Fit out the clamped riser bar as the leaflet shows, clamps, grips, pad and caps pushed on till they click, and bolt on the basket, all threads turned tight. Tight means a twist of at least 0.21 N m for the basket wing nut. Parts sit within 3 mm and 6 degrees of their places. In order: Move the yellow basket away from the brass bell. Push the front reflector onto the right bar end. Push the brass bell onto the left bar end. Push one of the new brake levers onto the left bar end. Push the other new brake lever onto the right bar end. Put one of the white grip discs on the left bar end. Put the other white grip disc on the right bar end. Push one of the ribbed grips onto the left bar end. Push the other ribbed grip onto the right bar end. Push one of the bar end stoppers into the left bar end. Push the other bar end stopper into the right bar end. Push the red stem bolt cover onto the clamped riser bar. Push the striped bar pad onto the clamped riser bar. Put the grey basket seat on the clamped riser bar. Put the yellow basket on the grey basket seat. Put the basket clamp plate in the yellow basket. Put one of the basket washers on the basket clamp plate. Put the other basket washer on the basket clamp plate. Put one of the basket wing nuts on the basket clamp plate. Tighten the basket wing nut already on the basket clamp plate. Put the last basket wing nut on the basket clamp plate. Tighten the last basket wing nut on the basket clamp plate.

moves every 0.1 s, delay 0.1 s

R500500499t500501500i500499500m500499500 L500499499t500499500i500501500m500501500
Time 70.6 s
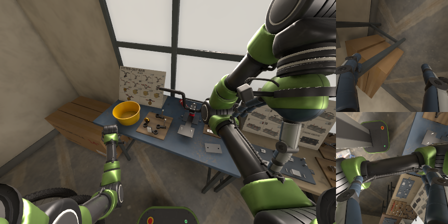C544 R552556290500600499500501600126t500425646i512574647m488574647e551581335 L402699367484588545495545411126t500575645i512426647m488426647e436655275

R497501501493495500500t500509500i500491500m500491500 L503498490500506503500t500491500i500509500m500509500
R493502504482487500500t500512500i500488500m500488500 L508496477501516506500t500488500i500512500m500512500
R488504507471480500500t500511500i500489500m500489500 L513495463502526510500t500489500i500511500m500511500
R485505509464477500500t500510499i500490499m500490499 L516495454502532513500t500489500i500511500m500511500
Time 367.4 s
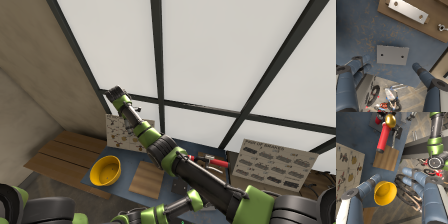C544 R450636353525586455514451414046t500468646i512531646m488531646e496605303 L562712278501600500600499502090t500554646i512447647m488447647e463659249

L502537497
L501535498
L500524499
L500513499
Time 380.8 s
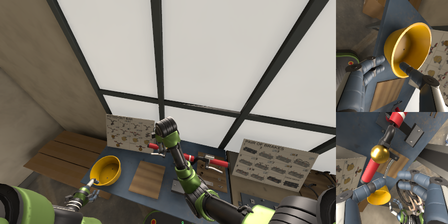C544 R489654333493598482538486409022t500480630i512519631m488519631e535653274 L392700295501585553500447585032t500525645i512476647m488476647e477655240

R530510481505503504500
R530511482504504503500
R531512482504505503500
R533514481504505503500
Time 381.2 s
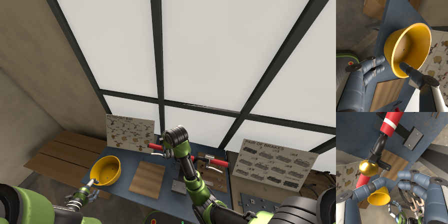C544 R498657328488599488536493407022t500480630i512519631m488519631e543657264 L392700295500585553500447585032t500525645i512476647m488476647e477655240

R540520476504507503500
R547526471504509502500
R553534467504511501500
R554539465504512500500
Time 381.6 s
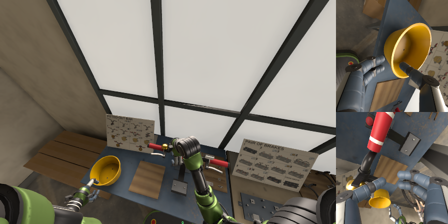C544 R510663321484598493529498404022t500480630i512519631m488519631e552660250 L392700295500585553500447585032t500525645i512476647m488476647e477655240

R551544464503512499500
R548547463502512499500
R545551463501511498500
R543553464501511497500
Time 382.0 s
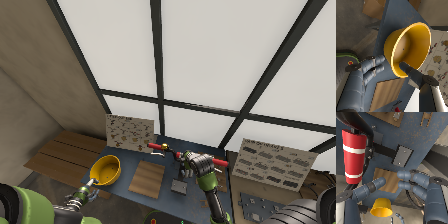C544 R525677311484599498517500401022t500480630i512519631m488519631e562659225 L392700295500585553500447585032t500525645i512476647m488476647e477655240

R542555466501511496500
R543555469501511495500
R545555474501513493500
R547554480501514492500
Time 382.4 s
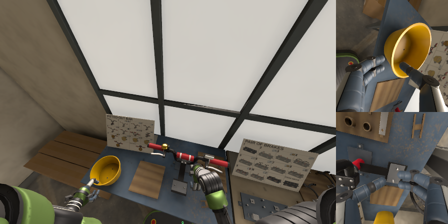C544 R538693301487599500505501400022t500480630i512519631m488519631e566652203 L392700295500585553500447585032t500525645i512476647m488476647e477655240

R549552490500517492500
R552549499499518492500
R551543507499519493500
R547536511498517493500
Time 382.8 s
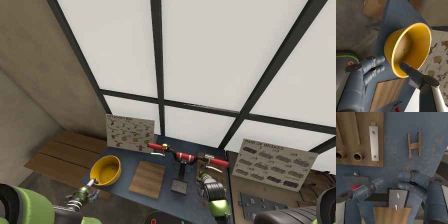C544 R553709298495600501488500401022t500480630i512519631m488519631e560647195 L392700295500585553500447585032t500525645i512476647m488476647e477655240

R533524509499513495500
R520513506
hold
hold
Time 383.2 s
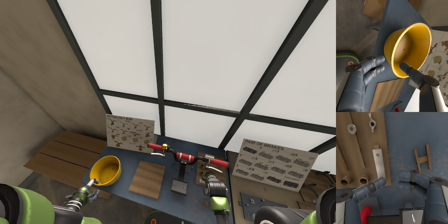C544 R563717301500600500475500403022t500480630i512519631m488519631e552650198 L392700295500585553500447585032t500525645i512476647m488476647e477655240

hold
hold
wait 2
R499500501 L500500501
R499500502
